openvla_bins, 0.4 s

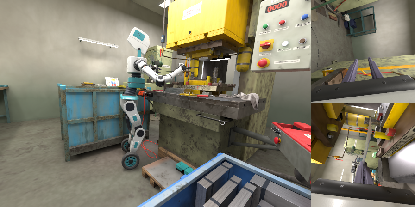R 270 -395 1565, -3 -14 99, -5 99 14, 2. L 92 -570 2286, 68 9 73, 18 -98 -4, 40. Base. Camera 890, 4 -99 -16

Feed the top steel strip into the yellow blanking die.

132 115 130 128 121 127 0 141 122 87 150 180 125 80 128 128 128
